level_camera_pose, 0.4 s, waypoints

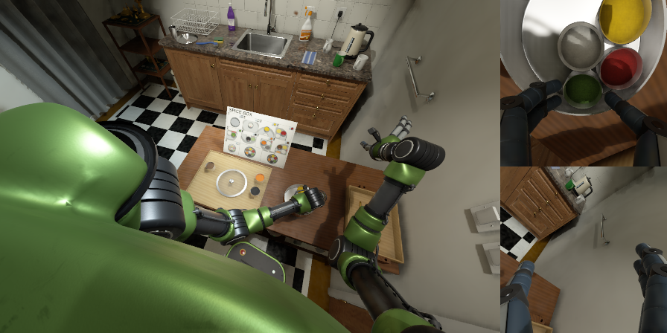R 504 478 434, 49 29 82, 51 -86 -1, 126, tips 0 -75 146, 12 74 147, -12 74 147. L 313 874 279, 0 100 1, 85 0 52, 55, tips 0 36 145, 12 -36 147, -12 -36 147. Base. Camera 1729, 0 86 52, 100 0 0
R626620359549529582551414499126t500500500i500500500m500500500 L578718320500600501585500552055t500500500i500500500m500500500 B500500500

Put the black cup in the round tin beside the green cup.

L563710326497600499574502568026t500484500i500516500m500516500
